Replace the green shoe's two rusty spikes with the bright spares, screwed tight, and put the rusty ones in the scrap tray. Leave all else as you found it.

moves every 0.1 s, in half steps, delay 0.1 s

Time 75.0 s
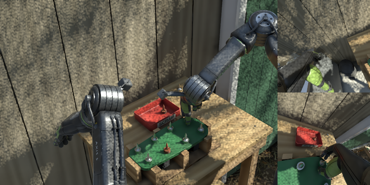C536 R529708496500600499490501600031t515524624i524570625m506570625r490540566l479539560e588634510 L456665423500600499584500446096t515512623i521394624m504394625r487393622l472396602e481662347

R496504498500396500500
R496504498500400500500
R496504500500418500500
R496504500498438500500
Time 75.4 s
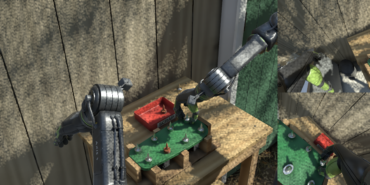C536 R529708495500600500424500565031t515524624i524570625m506570625r490540566l479539560e607639518 L456665423500600499584500446096t515512623i521394624m504394625r487393622l472396602e481662347

R496502500498462500500
R498502500500482500500
hold
hold
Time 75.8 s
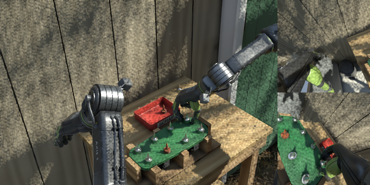C536 R529708495500600500410500544031t515524624i524570625m506570625r490540566l479539560e616643520 L456665423500600499584500446096t515512623i521394624m504394625r487393622l472396602e481662347

R496504500500500500500
hold
Rt500505500i500496500m500495500
Rt500511500i500489500m500489500
R498502500500502500500t500506500i500494500m501495500
R498502500500504500500t501505499i499499500m500499499r500500499l500500499
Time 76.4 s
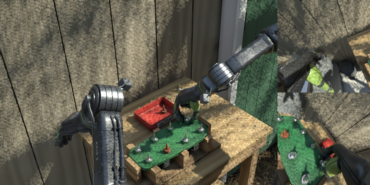C536 R529708495500600500410500544019t515529624i524563625m506563625r490540566l479539560e616643520 L456665423500600499584500446096t515512623i521394624m504394625r487393622l472396602e481662347

R496502500500508500500t501512496i498499499m500498498r500500497l500500497
R496504500500518500500t502518494i498494498m499494497
R496504500500534500500t501512496i499496498m500496498r500500497l501500497
R496502502500558498500t502513495i500495498m500495498r500500497l501501498
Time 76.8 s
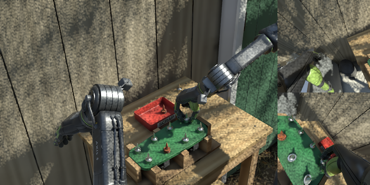C536 R529708495500600500416500554014t515533623i523563625m506562624r490540564l479539557e614643520 L456665423500600499584500446096t515512623i521394624m504394625r487393622l472396602e481662347

R496504502500580498500t502516495i499494498m500495498l501501498
R496504502502590500500t502518493i499492497m500493497r500500497l500500498
R496502504502592500500l500500498
R498504504502594498500t503521492i499490497m500491497r500501497l500500498
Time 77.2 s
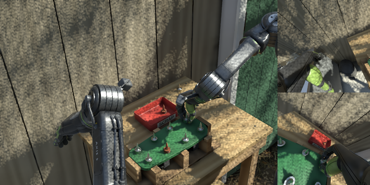C536 R529709495499600499460500591014t515533623i523562624m506562623r490540560l479540554e600639516 L456665423500600499584500446096t515512623i521394624m504394625r487393622l472396602e481662347

R498504504502594498500i499491498r500501497l500501498
R498504502502592498500l500501498
R500504502500592498500r500501498
R500504502500592498500
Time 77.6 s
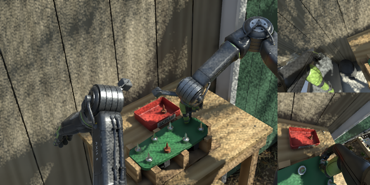C536 R529709495499600500527500596013t515533623i524561624m506561624r490541557l478541552e584639510 L456665423500600499584500446096t515512623i521394624m504394625r487393622l472396602e481662347

R498504500502592498500
R500504500502592498500r499501499l500501499
R500504500500592498500
R500504500500592498500
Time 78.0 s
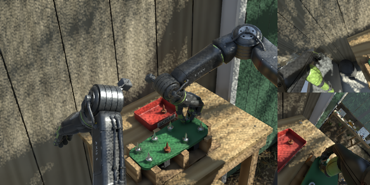C536 R529709496500600500583500556013t515533623i524561625m506561624r490542556l478542551e575643506 L455665423500600499584500446096t515512623i521394624m504394625r487393622l472396602e481662347

R500504500500592500500
R500504498500592500500
R500504498500592500500
R498504498500590500500
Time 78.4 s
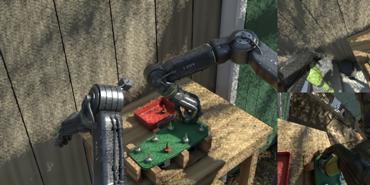C536 R529709495500600500600500490013t515533623i524561625m506561624r490542556l478542551e573648506 L456665423500600499584500446096t515512623i521394624m504394625r487393622l472396602e481662347

R498504498500592500500
R498504498500592500500
R496504498500590500500
R496504498498590500500
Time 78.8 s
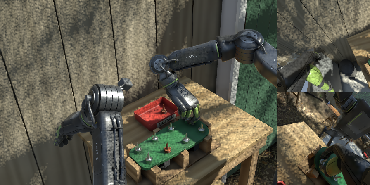C536 R529709495500600501570501429013t515533623i524561625m506561624r490542556l478542551e579651511 L456665423500600499584500446096t515512623i521394624m504394625r487393622l472396602e481662347

R496502496500590500500
R496502496500590500500
R496504498500590500500
R496504496500590500500
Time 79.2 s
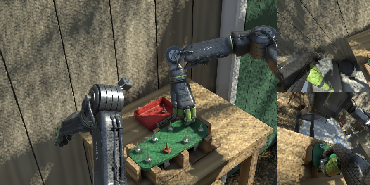C536 R529709495500600500509500400013t515533623i524561625m506561624r490542556l478542551e593651518 L456665423500600499584500446096t515512623i521394624m504394625r487393622l472396602e481662347

R496504496500588500500
R496502496500572500500
R494502496500552500500t504522492r500501500
R494502496500526500500
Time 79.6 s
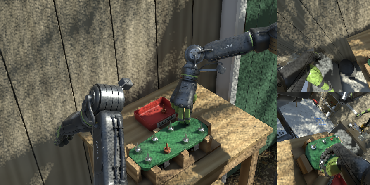C536 R529709495500600500452500412013t515533623i524561624m506561624r490542556l478542551e609650521 L456665423500600499584500446096t515512623i521394624m504394625r487393622l472396602e481662347

R494502496500508500500
hold
hold
R496502498500500500500
hold
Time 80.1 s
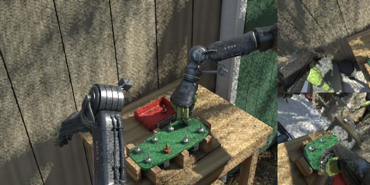C536 R529709495500600500445500417013t516532623i524561624m506560624r490543556l478542551e612650521 L456665423500600499584500446096t515512623i521394624m504394625r487393622l472396602e481662347

R496502498
hold
R496502500500500500500
hold
hold
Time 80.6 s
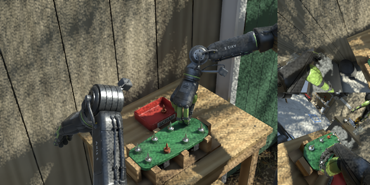C536 R529709495500600499444499417013t516532623i524561625m506560624r490543556l478542551e612650521 L456665423500600499584500446096t515512623i521394624m504394625r487393622l472396602e481662347

R496502498
Rt503521492m499493497
R496502498502496500500t501510497i499496499m500497499
R494502496502490500500t500499500i500501500m501500500
R494500496502476500500t500498500i500502500m500502500
R496500498500462500500t500497500i500505500m500505500
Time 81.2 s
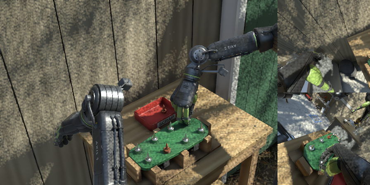C536 R529709495500600499446500416015t516531624i524561625m506561624r490543556l478542551e612650521 L456665423500600499584500446096t515512623i521394624m504394625r487393622l472396602e481662347

R496502500500440500500t499495500i500506500m500508500r500499502l500499502
R498502500502416500500t499495500i500505500m500506501r500499504l500499503
R498502500500402500500i500504500m500504501r500498507l501498506
R498500500500398500500i500502501l501499503
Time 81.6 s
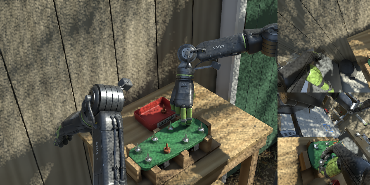C536 R529708495500600500487500401027t515525624i524567625m507568624r490542558l478541552e601652520 L456665423500600499584500446096t515512623i521394624m504394625r487393622l472396602e481662347

R498500500500398500500r500500504e423496470
R498500502500398498500r500500502l500500502
R498500502502400498500r500500502
R498502500502400500500e451466463
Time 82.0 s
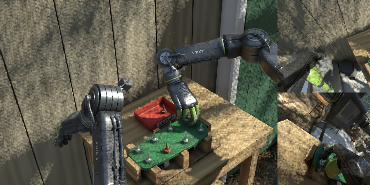C536 R529708495500600499559500420031t515524624i524569626m506569625r490541564l478540556e583652514 L456665423500600499584500446096t515512623i521394624m504394625r487393622l472396602e481662347

R498502502500400500500r500500502l500500502e461448461
R498500502500400500500r500499501e473448465
R498502500500400500500
R498504500500398500500l501499501
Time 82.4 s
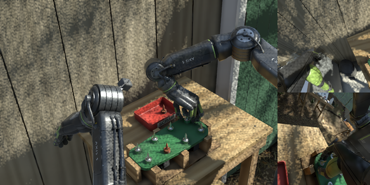C536 R530708495500600500596500473031t515523624i524569626m506569625r490541566l478540558e574644505 L456665423500600499584500446096t515512623i521394624m504394625r487393622l472396602e481662347

R496502502500398500500
R496502502500402500500
R496502500500402500500
R496504500500400500500
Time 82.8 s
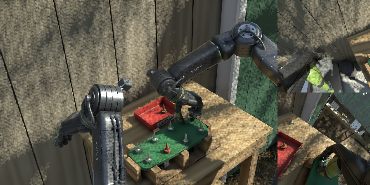C536 R530708496500600500583500556031t515523624i524569626m506569625r490540566l479539560e575640505 L456665423500600499584500446096t515512623i521394624m504394625r487393622l472396602e481662347

R496504500500400500500e548480521
R496504498500400500500
R496504498500402500500
R496504500498400500500
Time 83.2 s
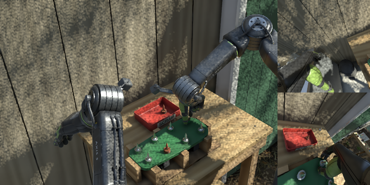C536 R529708496500600500529500596031t515523624i524569626m506569625r490540566l479539560e584636509 L456665423500600499584500446096t515512623i521394624m504394625r487393622l472396602e481662347

R496504500498400500500e591506536
R496502498500400500500
R498504496500414500500
R498504498500432500500
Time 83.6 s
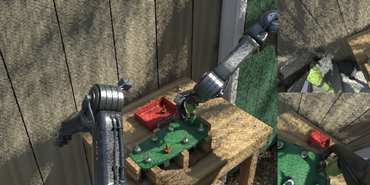C536 R529708495500600500447500585031t515523624i524569626m506569625r490540566l479539560e602638516 L456665423500600499584500446096t515512623i521394624m504394625r487393622l472396602e481662347

R496504500500454500500
R496502500500474500500
R498502500500488500500
hold
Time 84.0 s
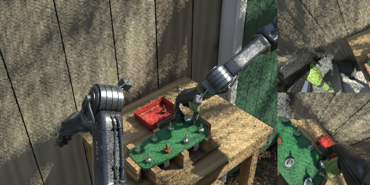C536 R529708495500600500419500559031t515523624i524569626m506569625r490540566l479539560e612642519 L456665423500600499584500446096t515512623i521394624m504394625r487393622l472396602e481662347

R496504500
R496504500
Ri500498500
Rt500511501i500494500m500490501
R498504500500502500500
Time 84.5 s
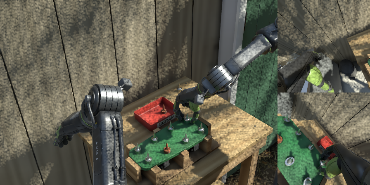C536 R529708495500600500418500557030t515523624i524569626m506569625r490540566l479539560e612642520 L456665423500600499584500446096t515512623i521394624m504394625r487393622l472396602e481662347

R498504500500504500500i500494500m500495500
R498504500500504500500t500502499m500498499
R496504500500514500500t501511496i499495498m499494497r500501499l500500499
R496504500500526498500t502519493i498491497m499488495r500500497l500500497
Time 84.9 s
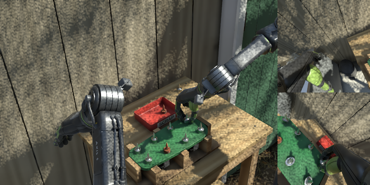C536 R529708495500600500419500559016t515531625i524563626m507562626r490540566l479539560e612642520 L456665423500600499584500446096t515512623i521394624m504394625r487393622l472396602e481662347

R496502500500548498500t503526490i498489496m499486494l501500497
R498502500500574500500r500500497
R498502502500586500500i499489496r500500497l501501498
R498502502502590498500l501500498
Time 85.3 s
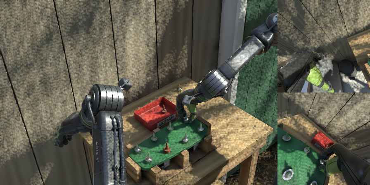C536 R529708495500600500439500579013t515533624i523561625m506560625r490540563l479539557e602640517 L456665423500600499584500446096t515512623i521394624m504394625r487393622l472396602e481662347

R498502500502590498500r500500497l500500498
R498504500502590500500l500500498
R498504500500590500500i497489496r500501497l500500498
R498504500500590498500
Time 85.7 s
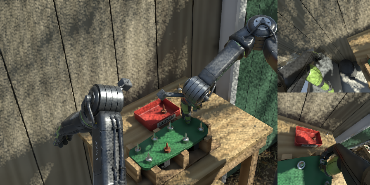C536 R529709495500600500502500600012t515533624i525561625m506560625r490540560l479539555e585639511 L456665423500600499584500446096t515512623i521394624m504394625r487393622l472396602e481662347

R498504500500590498500r500501498l500501498
R498504500502590500500
R498504500502590500500
R500504500500590500500r500501499l500501499
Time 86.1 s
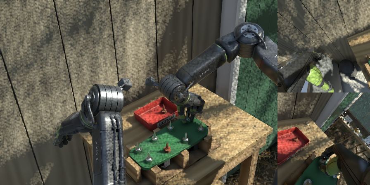C536 R529709495500600500572500569012t515533624i524561625m506559625r490541557l479540552e576643507 L455665423500600499584500446096t515512623i521394624m504394625r487393622l472396602e481662347

R500504500500590500500
R500504500500588498500
R498504500500588498500r499501499
R498504500502590500500
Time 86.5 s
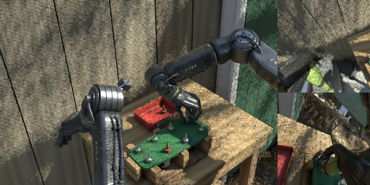C536 R530709495500600500600500508012t514533624i524561625m506559625r490542556l478541551e573648506 L456665423500600499584500446096t515512623i521394624m504394625r487393622l472396602e481662347

R498504500502590500500
R498504500500590500500
R498506498500590500500
R498504498500590500500
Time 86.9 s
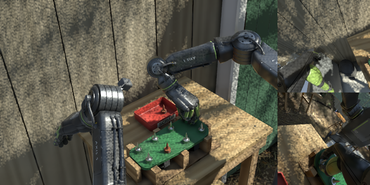C536 R530709495500600500582500443012t514533624i524561625m506559625r490542556l478541551e578651510 L456665423500600499584500446096t515512623i521394624m504394625r487393622l472396602e481662347

R498504498500590500500
R498504496500590500500
R498504496500590500500
R498504496500590500500
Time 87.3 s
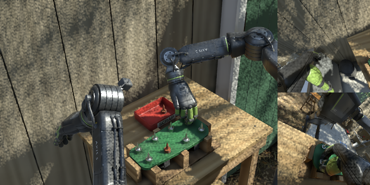C536 R530709495500600500536500407012t514533624i524561625m506559625r490542556l478541551e591651517 L456665423500600499584500446096t515512623i521394624m504394625r487393622l472396602e481662347

R496504496502590500500
R496504496500582500500
R496504496500564502500
R496504496500542502500
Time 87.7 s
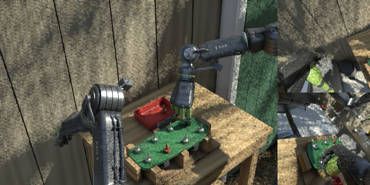C536 R529709495501600500463500407012t512533624i524560625m506560625r490542556l478541551e607651521 L456665423500600499584500446096t515512623i521394624m504394625r487393622l472396602e481662347

R496504496500520500500t509525490r500501500
hold
hold
hold
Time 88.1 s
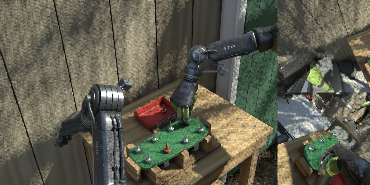C536 R529709495501600499445500417012t510532624i524560625m506559625r490543556l478541551e612650522 L456665423500600499584500446096t515512623i521394624m504394625r487393622l472396602e481662347

R498502498500500500500t511525491i498489496
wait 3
R496502496502494502500t508517495i498493498m500493497
R496502496502488502500t502504499i500498499m500498499
R496502496502474502500t500499500i500501500m500502500
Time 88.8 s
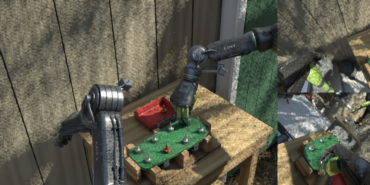C536 R529709495501600499446500416012t512532624i524560625m506559625r490543556l478541551e612650522 L456665423500600499584500446096t515512623i521394624m504394625r487393622l472396602e481662347

R498496496500458500500t499497500i500503500m500504500
R498484498500434500500t500495499i500507500m500508500r500500501l500500501
R498472500500416502500t502492499i500510500m500511500r500498503l500500503
R496464500500412500500t503494500i500507500m500508500r500497504l500499503
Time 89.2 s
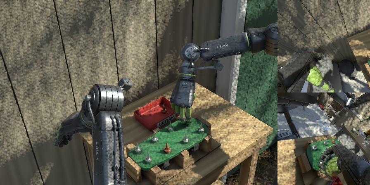C536 R529708495501600500467500406019t511528624i524562625m506562625r490543556l478541551e604651521 L456665423500600499584500446096t515512623i521394624m504394625r487393622l472396602e481662347

R496462500500418500500r500499505l501498505
R498468500500436500500r500499503l501499503
R498478502500458500500t501501500r500500502l500500503
R498490502500478498500r500500502l500500502
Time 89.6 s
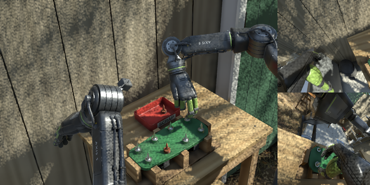C536 R529699495500600499533500406034t514522624i524571625m506571625r490541562l478540556e590649516 L455665423500600499584500446096t515512623i521394624m504394625r487393622l472396602e481662347

Rr500500502
Rr500500502l501500501
R496504498502500500500r500500502l501500501
Rr500500502
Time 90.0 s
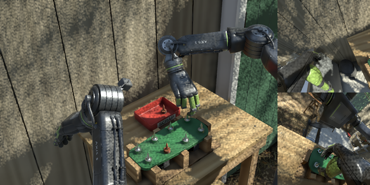C536 R530697495500600499542499409033t515523624i524571625m506571625r490540564l478540558e587649515 L456665423500600499584500446096t515512623i521394624m504394625r487393622l472396602e481662347

R496502500
Rt500496501i499505502m500496498
Rt500486502i497517502m499483487
Rt500474501i495527501m499474469
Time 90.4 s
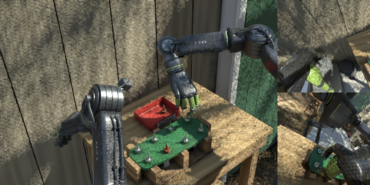C536 R529697495500600500542500409034t515522624i524572625m506570625r490540566l479540559e587648515 L456665423500600499584500446096t515512623i521394624m504394625r487393622l472396602e481662347

Rt501471498i495528497m500478460l500499501
Rt501478497i494518496m501490468
Rm501498481
Rm501500491
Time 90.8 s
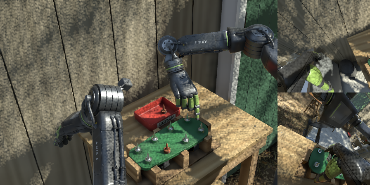C536 R529697495500600500542500409066t515492624i518603625m505543584r490540566l479539560e587648515 L456665423500600499584500446096t515512623i521394624m504394625r487393622l472396602e481662347

hold
Rm500500498
hold
hold
R498502500500480500500t500510502i500484501
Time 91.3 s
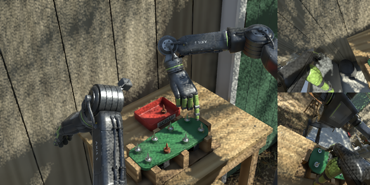C536 R529697495500600500542500409072t515488623i515605624m506543575r490540566l478539560e587648515 L456665423500600499584500446096t515512623i521394624m504394625r487393622l472396602e481662347

R498502500500456500500t500512502i500482498e472490485
R494504498500428500500t500513501i500485495e459480473
R494502496500406500500t500509497i501487483e451458459
R496502496500396500500t500509492i501489486e459442453
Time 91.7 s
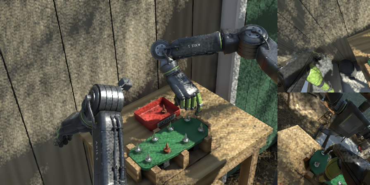C536 R529697495500600500575500434049t516501625i515586621m506543574r490540566l478539560e581647511 L456665423500600499584500446096t515512623i521394624m504394625r487393622l472396602e481662347

R498502498500394500500t500511485i501490490e473444457
R500502498498394500500t500511485i500497497e487448466
R500502500498394498500t501512489i501495499e501456476
R500502500500396500500t500504498i501498499
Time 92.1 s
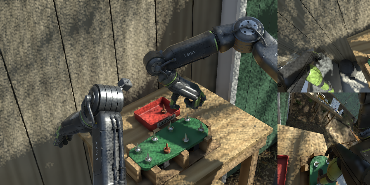C536 R529697494499600500600501498031t516513611i516575608m506543574r490540566l478539560e574635502 L456665423500600499584500446096t515512623i521394624m504394625r487393622l472396602e481662347

R500504500500396500500t500503500i501493498m500500498r500500499l500500499
R500502500500396500500t500504499i500499500m500500499r500500501l501500500e538474513
R500502500498396500500t500501498r500499500
R500504500498396500500t501508497i501494499m500500498r500500498l500501498
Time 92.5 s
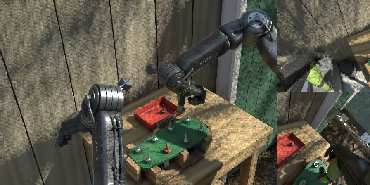C536 R530697495500600500563500577021t516521608i517570607m506543573r490540566l479539559e578629501 L456665423500600499584500446096t515512623i521394624m504394625r487393622l472396602e481662347

R500504502500396500500t500500499i500498500m500500501r500501500l500501500e569492532
R498502504500394500500t501506498i501494498m500500499r500501498l500500499
R498502504500396500500t500499500i499504501m500500502r500500501l500500501
R496502504498394500500t500499501
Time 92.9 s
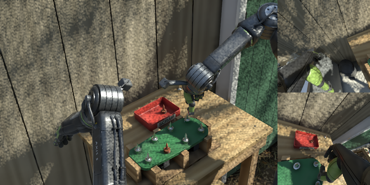C536 R531697495500600500488500599015t517525605i518566606m506543573r490541565l479539559e592628508 L456665423500600499584500446096t515512623i521394624m504394625r487393622l472396602e481662347

R496504504498396500500l500500501
R496504504500404500500r500500501
R494502504500416500500
R494502504500440502500
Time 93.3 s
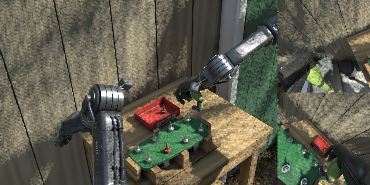C536 R530697496501600500429500570019t517523607i517570607m506543574r490540566l478539559e612636517 L456665423500600499584500446096t515512623i521394624m504394625r487393622l472396602e481662347

R496506502500464502500
R496516500500484500500
R496528500498496498500
R496542500
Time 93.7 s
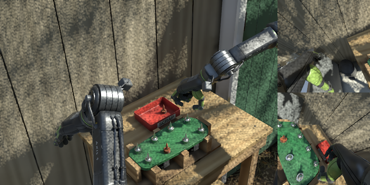C536 R530699497500600500410500544019t517523607i517570607m506543574r490540566l478539560e620641520 L456665423500600499584500446096t515512623i521394624m504394625r487393622l472396602e481662347

R498554500e502518506
R498552500e500514504
R498546500
R498534500
